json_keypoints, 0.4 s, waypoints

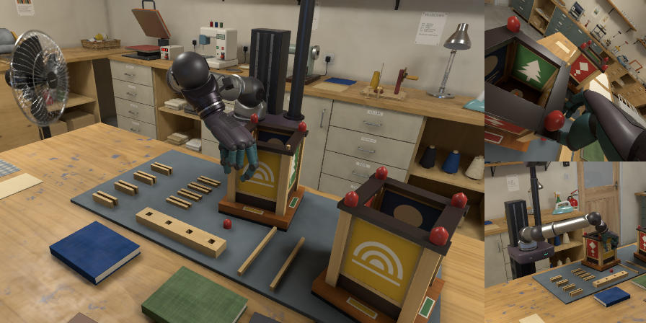R 630 286 155, 0 0 -100, 3 100 0, 31, tips 15 24 125, 24 70 125, 6 70 125, -10 40 66, -21 39 60. Base. Camera 1188 608 493, -79 -44 -44, -50 86 5
{"arm": {"points": [630.5, 285.1, 275.1, 629.4, 260.2, 155.0, 631.0, 310.9, 155.2], "thumb": [15.0, 24.0, 124.6], "index": [23.6, 69.7, 125.5], "middle": [6.2, 69.8, 125.5], "ring": [-9.8, 40.2, 65.6], "little": [-21.4, 39.3, 59.6]}, "base": [0.0, 0.0, 0.000]}

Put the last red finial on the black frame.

{"arm": {"points": [648.8, 277.8, 145.0, 648.6, 252.7, 24.9, 648.5, 303.5, 25.0], "thumb": [15.0, 24.1, 124.6], "index": [23.6, 70.2, 125.5], "middle": [6.2, 69.7, 125.5], "ring": [-9.8, 40.2, 65.7], "little": [-20.9, 39.3, 59.1]}, "base": [-0.2, 0.2, 0.000]}
